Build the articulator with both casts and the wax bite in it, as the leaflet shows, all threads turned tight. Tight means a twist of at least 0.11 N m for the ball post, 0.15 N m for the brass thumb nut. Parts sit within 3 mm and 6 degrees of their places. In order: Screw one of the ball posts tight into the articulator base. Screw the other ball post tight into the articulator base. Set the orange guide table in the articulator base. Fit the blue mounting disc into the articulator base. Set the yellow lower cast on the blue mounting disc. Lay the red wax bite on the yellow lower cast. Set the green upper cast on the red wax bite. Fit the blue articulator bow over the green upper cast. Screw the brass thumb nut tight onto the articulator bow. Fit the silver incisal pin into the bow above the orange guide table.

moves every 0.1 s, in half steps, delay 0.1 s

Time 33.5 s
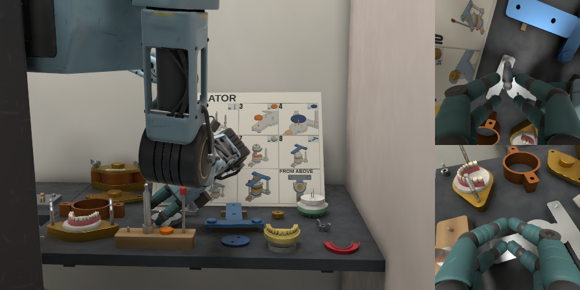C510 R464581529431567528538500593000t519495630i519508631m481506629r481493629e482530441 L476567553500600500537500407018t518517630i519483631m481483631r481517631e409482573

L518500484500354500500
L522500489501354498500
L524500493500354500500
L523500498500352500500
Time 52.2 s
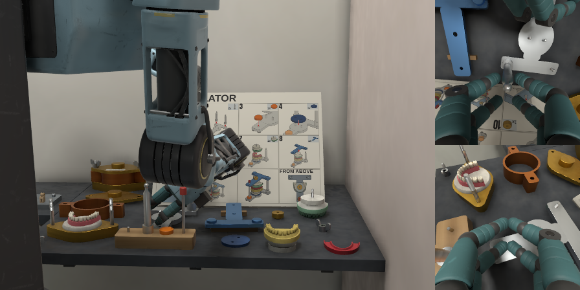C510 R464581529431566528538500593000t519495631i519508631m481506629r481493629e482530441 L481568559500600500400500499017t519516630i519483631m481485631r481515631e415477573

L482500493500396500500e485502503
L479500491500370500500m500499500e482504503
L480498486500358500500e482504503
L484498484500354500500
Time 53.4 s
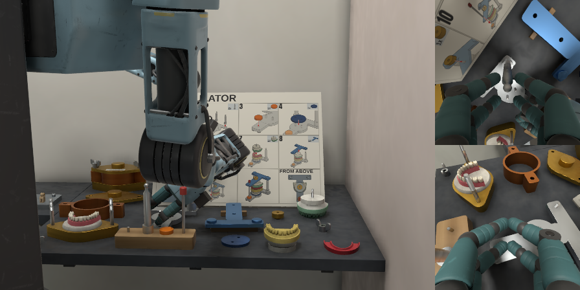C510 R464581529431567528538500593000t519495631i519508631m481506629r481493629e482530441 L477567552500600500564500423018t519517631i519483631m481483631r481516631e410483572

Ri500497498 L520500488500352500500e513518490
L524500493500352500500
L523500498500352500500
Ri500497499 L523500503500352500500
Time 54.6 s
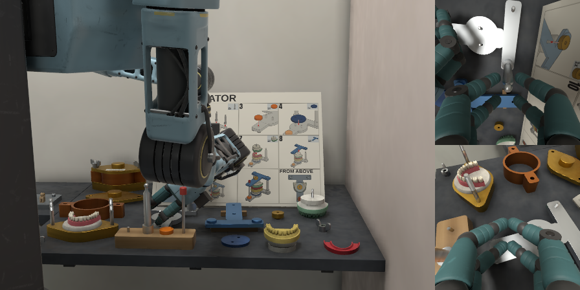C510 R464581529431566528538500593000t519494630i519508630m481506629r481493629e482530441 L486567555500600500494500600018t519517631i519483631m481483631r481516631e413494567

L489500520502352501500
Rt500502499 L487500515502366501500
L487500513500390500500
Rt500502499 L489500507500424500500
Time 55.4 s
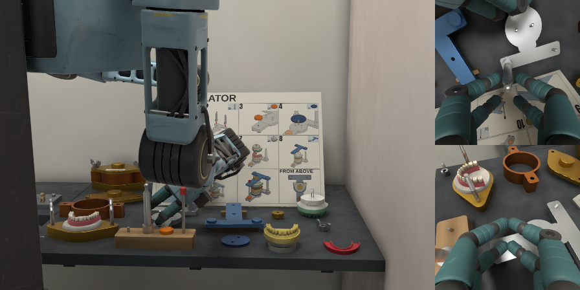C510 R464581529431567528538500593000t519495630i519508630m481507629r481493629e482530441 L483567559500600500410500543018t519517631i519483631m481483631r481516631e409498566

L498500499
Lt500494500i500504500m500505500r500496500
hold
Lt500494500m500505500r500496500
Ri500496499 Lt500499500i500504501m500505500r500496501
Li500499500m500505500r500496500
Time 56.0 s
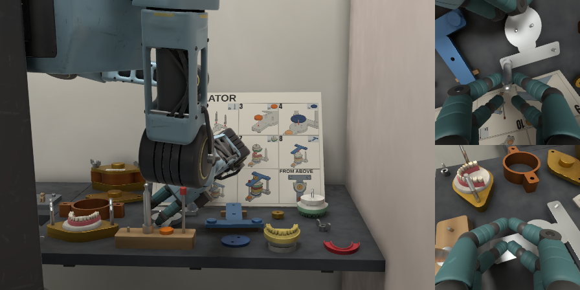C510 R464581529431567528538500593000t519495630i519508630m481507629r481493629e482530441 L483567559500600500410500543011t519513632i519485631m481488631r481513631e409498566

Lt500500499m500505500r500495500
Lm500505500r500494500
Ri500496498 Lm500505500
Lt500497499i500504499m500503499r500497499
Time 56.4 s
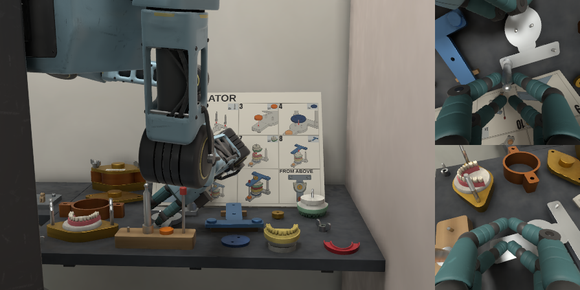C510 R464581529431566528538500593000t519495631i519508631m481507629r481493629e482530441 L483567559500600500410500543013t519513631i519484631m481492631r481508631e409498566

Lt500491497i500513495m500511494r500490494
Lt500486494i500521491m500519489r500482489
Lt500485493i500522489m500521487r500480488
L501498498500504500500i500522489m500520488
L504498495500524500500
L508498494500552500500
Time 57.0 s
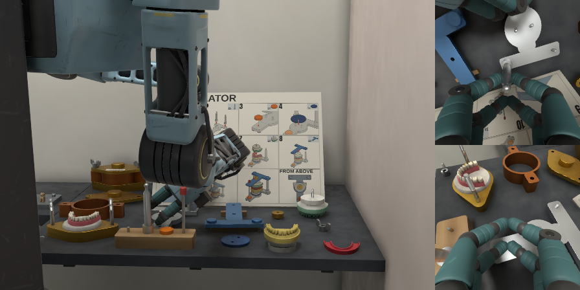C510 R464581529431567528538500593000t519495631i519508630m481507629r481493629e482530441 L483568559500600500410500543008t519511630i519487631m481495630r481506630e409498566

L512498489500588500500
L513498485500618500500
Ri500497499 L511498480500638500500
L509498476500644500500
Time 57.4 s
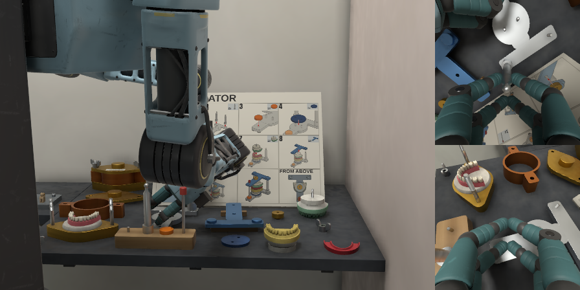C510 R464581529431567528538500593000t519495631i519508630m481506629r481493629e482530441 L485568557500600500442500582008t519511630i519487630m481495630r481506630e411496566

L503498474500646500500
L498498475500646500500
L492498475500648500500e507476511
L488500477500648500500e504474511
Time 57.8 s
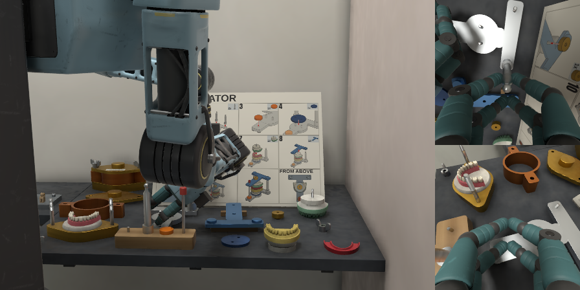C510 R464581529431566528538500593000t519495631i519508631m481506629r481493629e482530441 L486568554500600501511499599008t519511630i519487630m481495630r481506630e413494567

L482500480500648500500
L480500484499646502500
L476498488499646502500
L475498493500646500500
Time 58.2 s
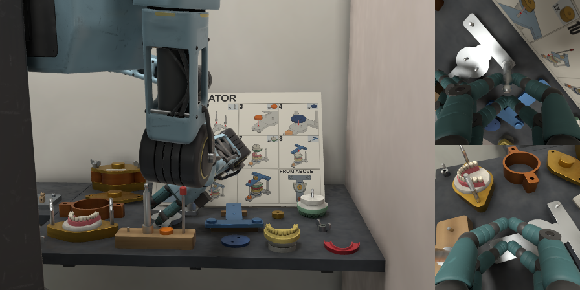C510 R464581529431566528538500593000t519495631i519508631m481506629r481493629e482530441 L484568551501600500582499558008t519512631i519487630m481495630r481506630e413490569

L474500497500648500500
L473500501500648500500
L475500508500648500500
L477498512500646500500
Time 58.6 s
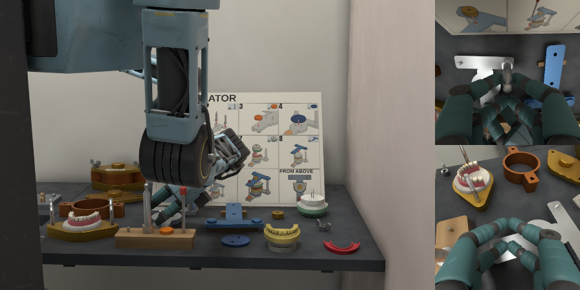C510 R464581529431566528538500593000t519495631i519508631m481507629r481493629e482530441 L480568550501600500598499478008t519512630i519487630m481495630r481506630e411486571

L480500518500646500500
L484498520502646501500e498474509
L489500522502648501500e501472508
L494498523500648500500e505474507
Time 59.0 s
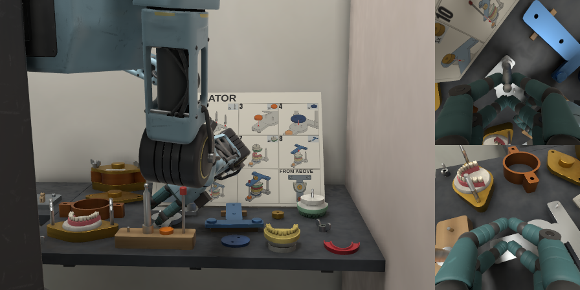C510 R464581529431566528538500593000t519495631i519508631m481507629r481493629e482530441 L477568552500600499549499413008t519511630i519487630m481495630r481506630e410483572

L501500524500648500500
L505498522500646500500
L511500522500646500500
L514498517500648500500
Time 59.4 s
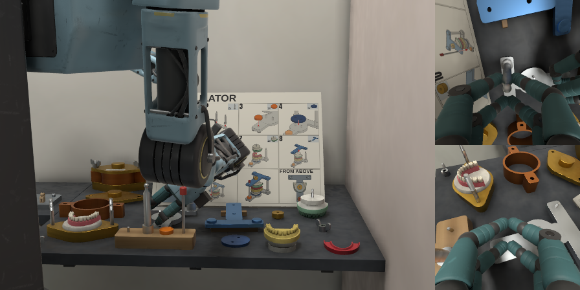C510 R463581529431566528538500593000t519495631i519508631m481507629r481494629e482530441 L477568556500600500468500405008t519511630i519487630m481495630r481506630e410479573

L519500515500648500500
L520500511500644500500
L518500507500622500500
L516498503500596500500
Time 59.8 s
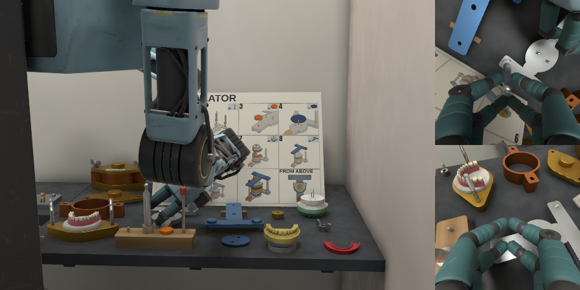C510 R464581529431567528538500593000t519495631i519508631m481507629r481494629e482530441 L479568559499600500405499469008t519511630i519487630m481495630r481506630e414477573

L510498500500558500500
hold
L501498498501510498500
hold
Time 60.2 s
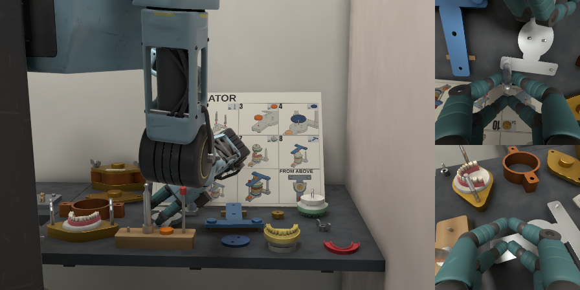C510 R464581529431566528538500593000t519495631i519508631m481507629r481494629e482530441 L481568559499600500400499501008t519511630i519487630m481495630r481506630e415477573

hold
hold
Lt500492497i500511496m500510495r500490495
Lt500500501i500501500m500499500r500499500
Lt500502500i500498500m500498500r500502500
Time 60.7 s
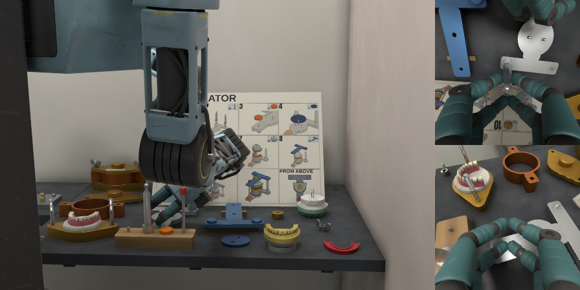C510 R464581529431566528538500593000t519495631i519508631m481507629r481494629e482530441 L481568559500600501400500503009t519512631i519486631m481494630r481506630e415477573

Lt500504500i500496500m500496500r500504500
Lt500504499i500496499m500497499r500505499
Lm500497500r500503500
Lt500501500i500500499m500493500r500506500
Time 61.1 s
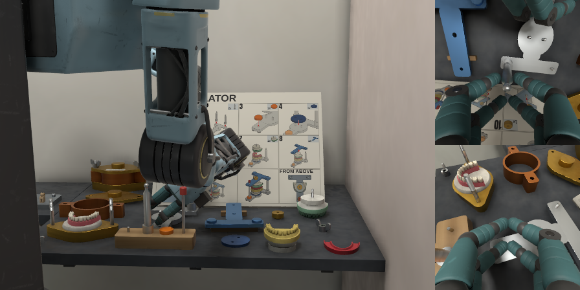C510 R464581529431566528538500593000t519495631i519508631m481507629r481494629e482530441 L481568559500600500400500503017t519516631i519483631m481491630r481510630e415477573

Li500501501m500493501r500506501
L498500499500488500500i500501501
L494500498500466500500
L490500497500434500500t500501500m500498500
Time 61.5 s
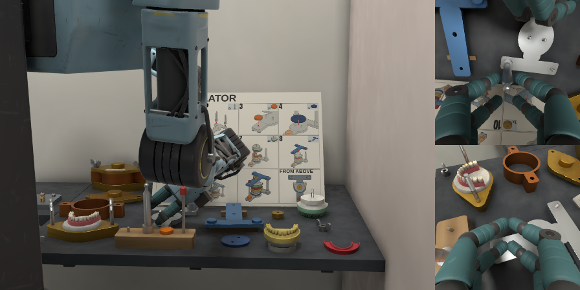C510 R464581529431566528538500593000t519495631i519508631m481507629r481494629e482530441 L481568559500600500400500497017t519516631i519483631m481485631r481516631e415477573

L484500494500402500500r500501500e487502503
L481500492500380500500e485504503
L480500489500368500500e485504503
L484500484500366500500
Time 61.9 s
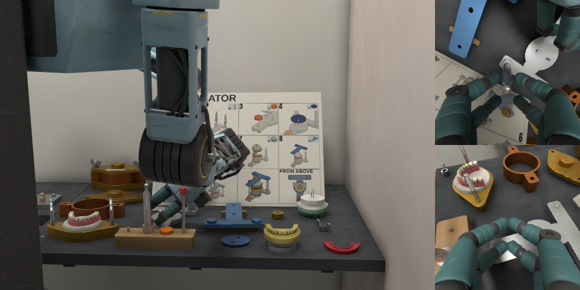C510 R464581529431566528538500593000t519495631i519508631m481507629r481494629e482530441 L479568558500600500415500448018t519517631i519483631m481483631r481516631e413477573

L487500484500364500500
L491500480500364500500
L494500479500362500500
L499500476500362500500
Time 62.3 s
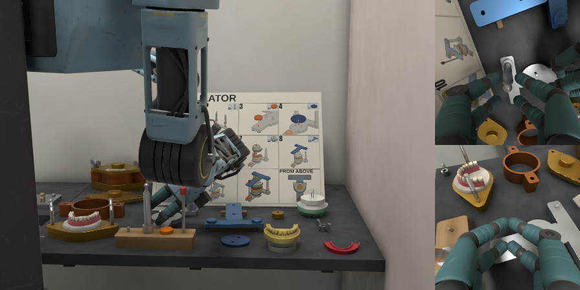C510 R464581529431566528538500593000t519495631i519508631m481507629r481494629e482530441 L476568556499600500475500403018t519517631i519483631m481483631r481517631e411479573

L503500477500362500500
L507500479500364500500
L511500480500364500500
L511500483500376500500
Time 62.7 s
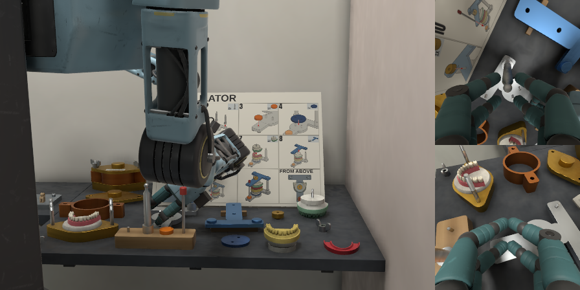C510 R464581529431566528538500593000t519495631i519508631m481507629r481494629e482530441 L477568552500600500550500414018t519517631i519483631m481483631r481517631e410482572

L511500486500398500500
L508500491500430500500
L505500497500460500500
hold
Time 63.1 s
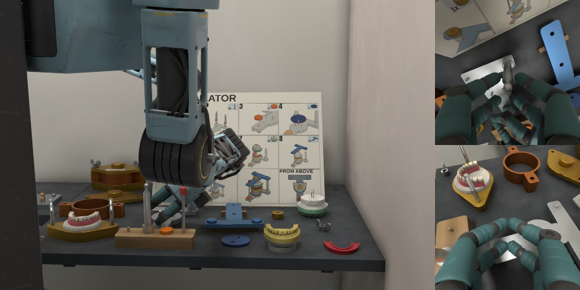C510 R464581529431566528538500593000t519495631i519508631m481507629r481494629e482530441 L479568550500600499588500453018t519517631i519483631m481483631r481517631e411485571

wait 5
L498500499
hold
hold
Lt500496500i500505500m500504500r500496500
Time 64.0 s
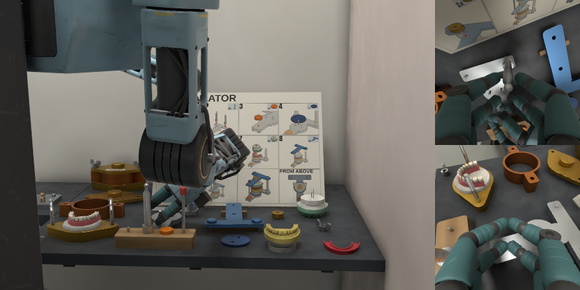C510 R464581529431566528538500593000t519495631i519508631m481507629r481494629e482530441 L479568550500600499590500457018t519517631i519483631m481483631r481517631e411486571

hold
Lt500496500i500505500m500504500r500496500
Lt499501500i500505500m500504500r500496500
Li500501500m500504500r500496500
Rr500501499 Lm500504500r500496500
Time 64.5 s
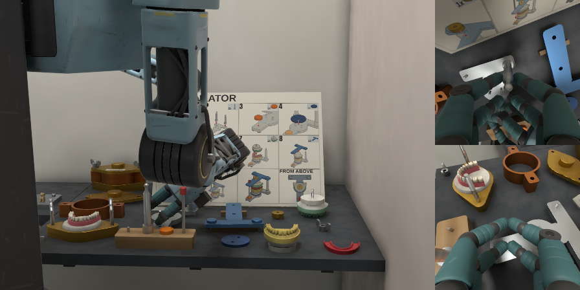C510 R464581529431566528538500593000t519495631i519508631m481507629r481494629e482530441 L479568550500600499590500457011t519515631i519487632m481487631r481513631e411486571

Li500500499m500504500r500496500
Rm500499500r500501500 Lm500504500r500496500
Lm500504500r500496500
Li500502500m500501500r500499500
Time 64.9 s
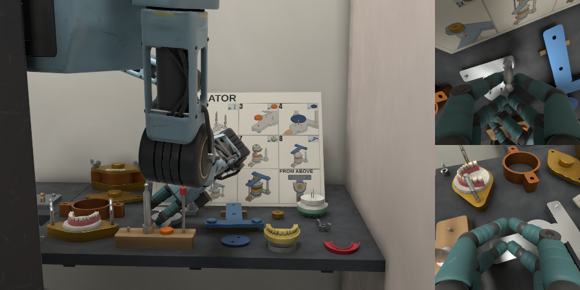C510 R464581529431566528538500593000t519495631i519508631m481506629r481493629e482530441 L479568550500600499590500457013t518516631i519487631m481492631r481508631e411486571

Lt500491497i500515494m500513494r500487494
Rm500499500 Lt500482492i500527485m500525484r500475484
Lt500477488i500534478m500531477r500468477
Lr500470478
L497498500500514500500m500530478r500470478e503490503
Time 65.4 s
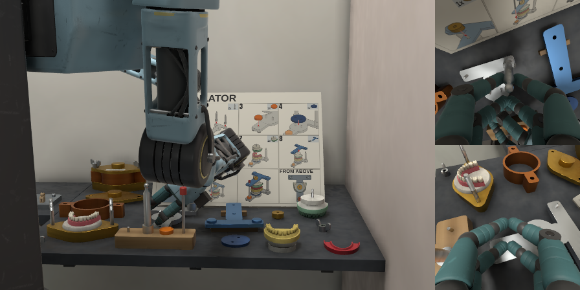C510 R464581529431567528538500593000t519495631i519508631m481506629r481493629e482530441 L479568550500600499590500457007t518513630i519490630m481495630r481505630e411486571

L495498503501536498500t501479489
L491498508501568498500
L488498511501602498500
L487498515500624500500
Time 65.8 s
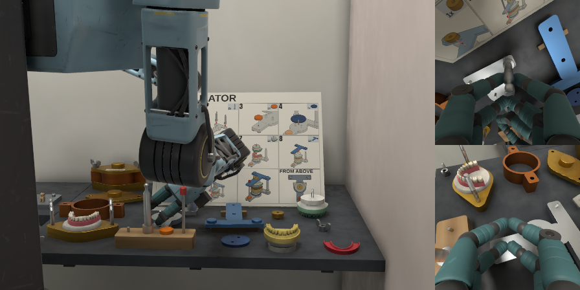C510 R464581529431566528538500593000t519495631i519508631m481507629r481493629e482530441 L478568551500600500578500437007t519513630i519490630m481495630r481505630e410484572

L489498520500638500500
L493498521500640500500
L498498522500642500500
L503498521500638500500
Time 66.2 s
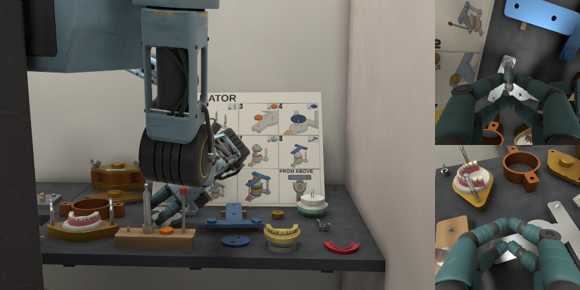C510 R464581529431567528538500593000t519495631i519508631m481507629r481493629e482530441 L476568554500600500513500401007t519513630i519490630m481495630r481505630e410481573

L505498519500630500500
L506498515500608500500
L505498509500578500500
L505498504500548500500
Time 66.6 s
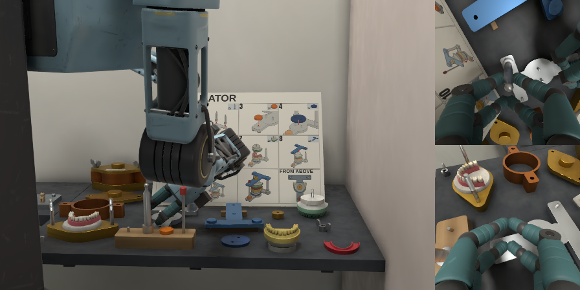C510 R464581529431566528538500593000t519495631i519508631m481507629r481493629e482530441 L477568558499600500446500416007t519513630i519490630m481495630r481505630e411479573

hold
L498498499
hold
hold
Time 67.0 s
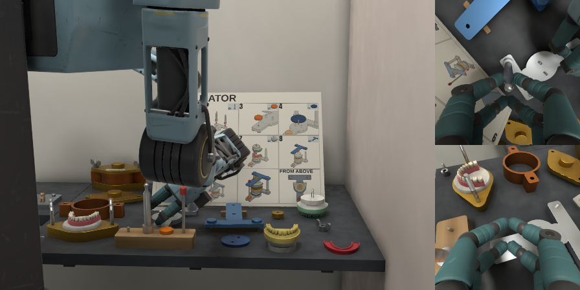C510 R464581529431566528538500593000t519495631i519508631m481507629r481493629e482530441 L478568558499600500434500425007t519513630i519490630m481495630r481505630e411478573

hold
L498498499500508500500t499479490i501533478
L500498500500516500500
L502498501500526500500
L502498501500534500500i501533478
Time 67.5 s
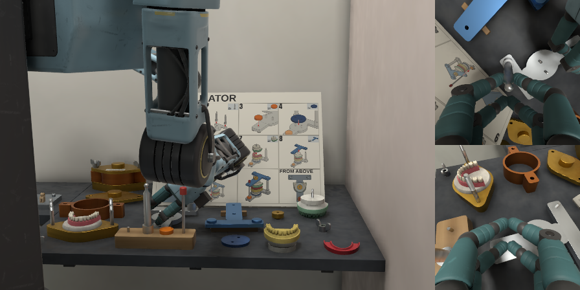C510 R464581529431566528538500593000t519495631i519508631m481507629r481493629e482530441 L478568558500600501430500428007t519513630i519490630m481495630r481505630e411478573

L502498501500534500500i501533478
L503498500500528500500i501533478e507492501
Li502533478
Li502533478
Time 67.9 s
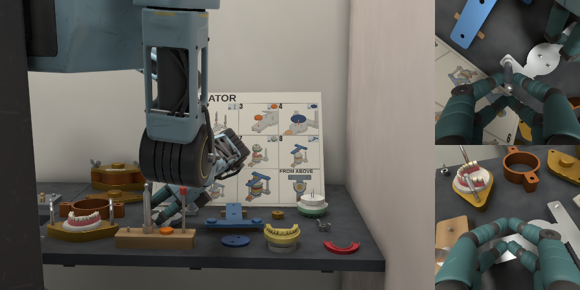C510 R464581529431566528538500593000t519495631i519508631m481507629r481493629e482530441 L478568559500600501419500441007t519513630i519490630m481495630r481505630e412478573

Ri500496498 Li502533478
Rr500502500 Li502533478
Li502533478
Li502533478
Lt500489496i501518491m500516491r500483491
Lt500499500i500499500m500501500r500501500
Lt500502500i500498500m500498500r500502500
Lt500504500i500496500m500496500r500504500
Lt500508500i500494500m500489500r500511500
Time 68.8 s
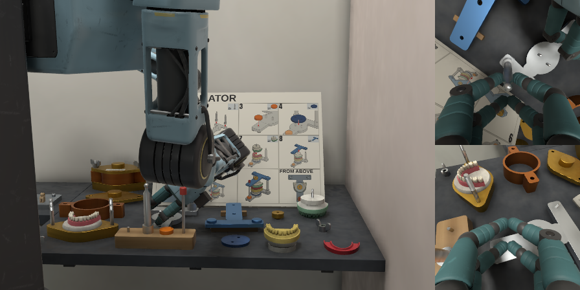C510 R463581529431567528538500593000t519495631i519508630m481507629r481493629e482530441 L478568559500600501418500443011t519514630i519487631m481494630r481507631e413477573

Ri500497499m500498500 L500500500i500493499m500488500r500511500
Lt499503501i500495500m500490501r500510501
hold
hold
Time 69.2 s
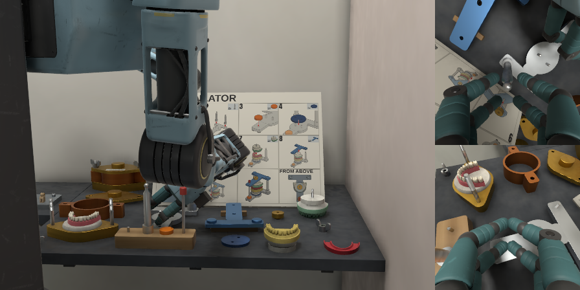C510 R463581529431567528538500593000t519495631i519508631m481507629r481493629e482530441 L478568559500600501418500443024t519521630i519481631m481483630r481517631e413477573

Lm500498500
Lr500501500
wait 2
L498480499t500503500i500497500m500497500r500503500
L498460499
L500440500r500503500
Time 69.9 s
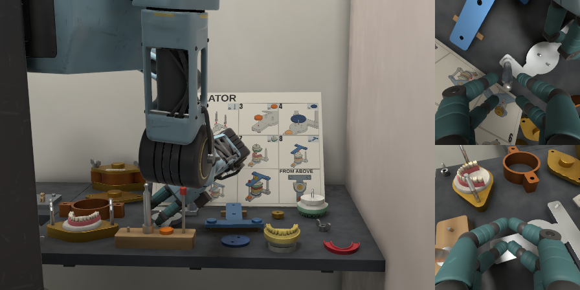C510 R464581529431566528538500593000t519495631i519508631m481507629r481493629e482530441 L478567559500600501418500443025t518520631i519480631m481480631r481520631e412477573

L500432497
L492426491500498500500
L480422481500494500500
L455416460499486502500
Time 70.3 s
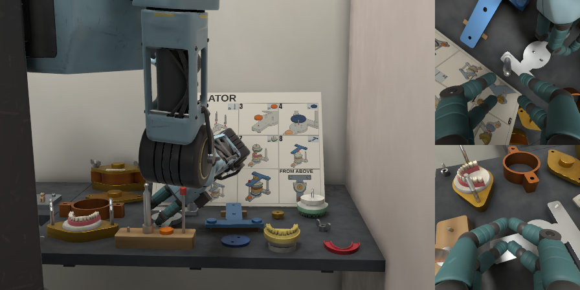C510 R464581529431566528538500593000t519495630i519508631m481507629r481493629e482530441 L478555558500600501418501442030t518523631i519477631m481477631r481523631e408470575

L436410442499476502500
L423410424499464502500
L423418411500452500500
L433438399499436502500e477476502
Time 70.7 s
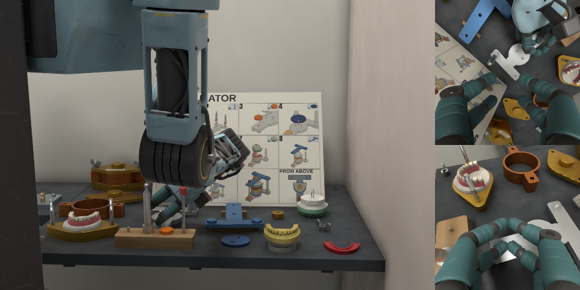C510 R464581529431566528538500593000t519495630i519508631m481507629r481493629e482530441 L469543551500600501425501434030t518523631i519477631m481477631r481523631e401466576

L448458390499422502500
L466480384499412502500
L477494383497404500500
L484504384497402500500
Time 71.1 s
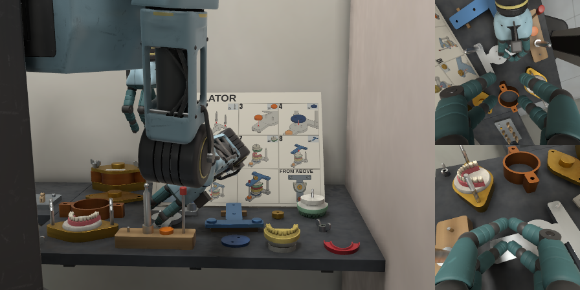C510 R463581529431567528538500593000t519495631i519508631m481507629r481493629e482530441 L460534534501600501457501410030t518523631i519477631m481477631r481523631e399463577

L487512386497398500500
L490530396497398500500
L494552410498398499500
L498578433498406499500
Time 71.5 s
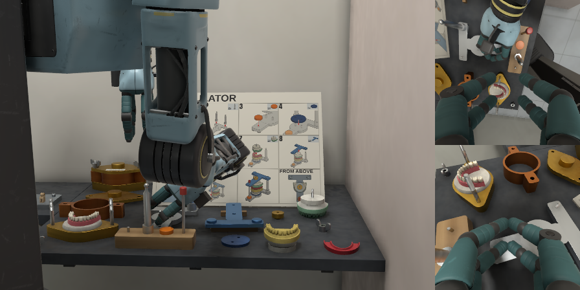C510 R463581529431566528538500593000t519495630i519508631m481507629r481493629e482530441 L458536515500600501512501401030t518523631i519477631m481477631r481523631e412468575

L501594457500416500500e536570475
L501592477500440500500e518558481
L500576490498462499500
L498548496498482499500
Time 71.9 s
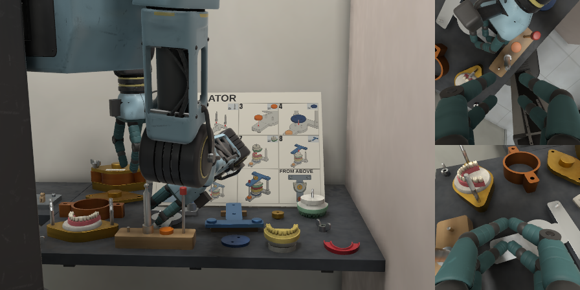C510 R464581529431566528538500593000t519495630i519508631m481507629r481493629e482530441 L458550506500600501557501418030t518523631i519477631m481477631r481523631e420479570

hold
hold
hold
hold
